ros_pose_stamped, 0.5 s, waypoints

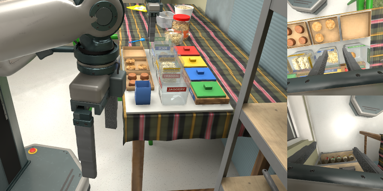R 547 -441 245, 0 0 -100, 0 100 0, 128. L 519 434 160, 0 1 -100, -27 96 1, 52. Base. Camera 682 -825 607, -12 84 -52, 98 17 4
right_pose: {position: {x: 0.5472, y: -0.4413, z: 0.2454}, orientation: {x: 0.000, y: -1.000, z: 0.000, w: 0.001}}
right_gripper: {position: 0.1280}
left_pose: {position: {x: 0.5186, y: 0.4338, z: 0.1603}, orientation: {x: -0.136, y: 0.991, z: 0.006, w: 0.003}}
left_gripper: {position: 0.0516}
base: {forward: 0.0000, left: 0.0000, turn_left: 0.000}

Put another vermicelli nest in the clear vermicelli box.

right_pose: {position: {x: 0.5473, y: -0.4416, z: 0.2451}, orientation: {x: 0.000, y: -1.000, z: -0.001, w: 0.001}}
left_pose: {position: {x: 0.4686, y: 0.3481, z: 0.0679}, orientation: {x: -0.136, y: 0.991, z: 0.002, w: -0.001}}
